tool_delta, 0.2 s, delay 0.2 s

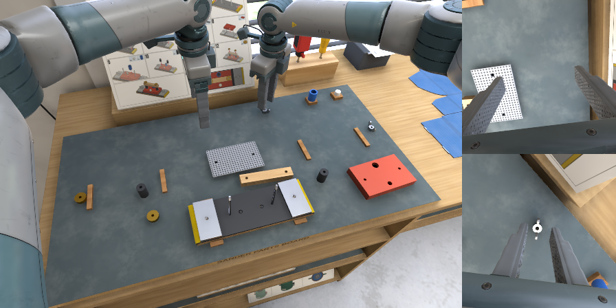R 105 570 639, 0 100 0, 60 0 80, 34. L -80 496 532, 0 100 0, -26 -1 97, 105. Base. Camera 632, 0 79 61, 100 0 0

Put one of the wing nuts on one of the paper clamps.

R501498523499501497500 L500500500 B500500500
